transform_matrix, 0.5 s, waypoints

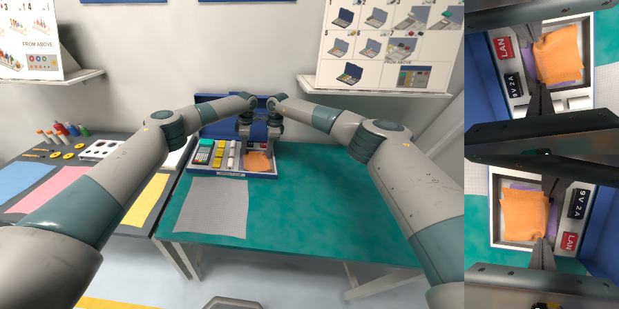R 762 -108 39, 0 0 -100, 100 0 0, 2. L 763 16 39, 0 0 -100, -100 1 0, 2. Base. Head 6 40. Camera 142 8 546, 76 8 -65, 11 -99 0
right matrix: 0.002 1.000 0.002 0.762 1.000 -0.002 -0.002 -0.108 -0.002 0.002 -1.000 0.039; gripper: 0.002
left matrix: -0.010 -1.000 -0.003 0.763 -1.000 0.010 -0.003 0.016 0.003 0.003 -1.000 0.039; gripper: 0.002
base: 0.000 0.000 0.000
head: 0.106 0.699

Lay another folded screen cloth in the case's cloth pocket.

right matrix: -0.005 1.000 -0.002 0.768 1.000 0.005 -0.001 -0.108 -0.001 -0.002 -1.000 0.041; gripper: 0.030
left matrix: 0.006 -1.000 -0.002 0.769 -1.000 -0.006 -0.001 0.016 0.001 0.002 -1.000 0.041; gripper: 0.029
head: 0.105 0.697
